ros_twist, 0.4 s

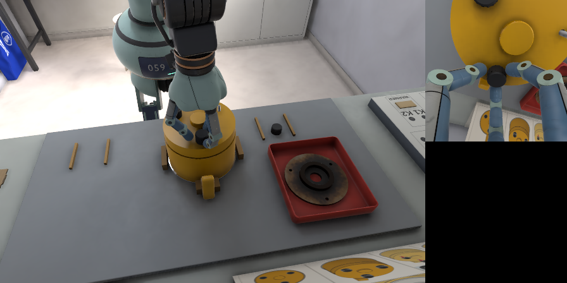R 524 80 144, 1 0 -100, 12 99 0, 30, tips 0 -23 146, 20 12 146, -20 11 146. Base. Camera 881 52 518, -66 9 -74, 16 99 -2

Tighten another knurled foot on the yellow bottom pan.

twist: {linear: {x: 0.000, y: 0.000, z: 0.000}, angular: {x: -0.01, y: -0.01, z: 2.08}}
gripper: {position: 0.030}
thumb: {thumb_x: 0.000, thumb_y: 0.000, thumb_z: 0.000}
index: {index_x: 0.000, index_y: 0.000, index_z: 0.000}
middle: {middle_x: 0.000, middle_y: 0.000, middle_z: 0.000}
cmd_vel: {linear: {x: 0.000, y: 0.000}, angular: {z: 0.000}}
